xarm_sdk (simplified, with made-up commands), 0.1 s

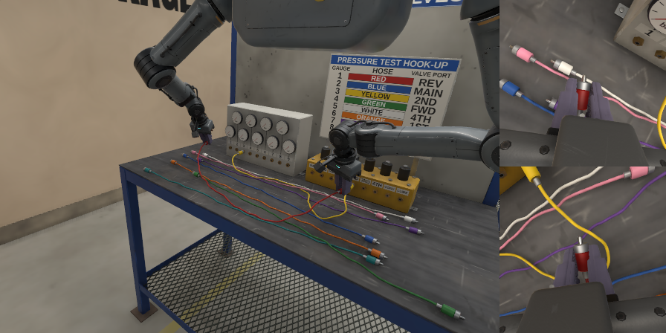R 274 -15 97, 35 2 -94, -26 -96 -12, 16. L 276 669 101, 49 20 -85, 38 -92 0, 16. Base. Camera -564 -329 492, 70 61 -37, 67 -74 5
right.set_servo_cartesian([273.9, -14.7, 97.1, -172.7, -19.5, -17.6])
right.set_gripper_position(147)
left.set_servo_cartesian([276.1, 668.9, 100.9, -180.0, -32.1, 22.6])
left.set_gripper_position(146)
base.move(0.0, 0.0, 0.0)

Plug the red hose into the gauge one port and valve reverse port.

right.set_servo_cartesian([296.0, 17.6, 98.1, -172.2, -19.3, -8.8])
right.set_gripper_position(2)
left.set_servo_cartesian([289.9, 653.7, 99.9, -180.0, -32.1, 15.1])
left.set_gripper_position(2)
base.move(-0.1, -0.1, 0.0)
